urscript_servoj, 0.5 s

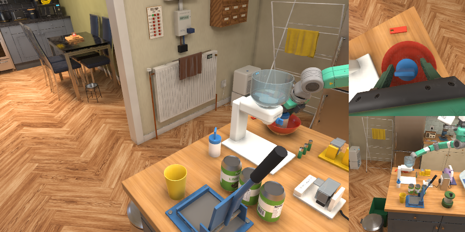R joints 58 65 -104 79 -132 56 49, 596 -153 76, 41 -10 -91, -23 -97 0, 70. Torso joints 536. Base. Camera 160 761 640, 70 -51 -51, -61 -79 -5
servoj([1.0117, 1.1398, -1.8068, 1.3802, -2.3038, 0.9704, 0.8587])
rq_move(94)
set_torso([0.536])
set_base([0.000, 0.000, 0.0000])

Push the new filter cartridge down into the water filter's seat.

servoj([1.0119, 1.3335, -1.7778, 1.5303, -2.1649, 1.0810, 0.6262])
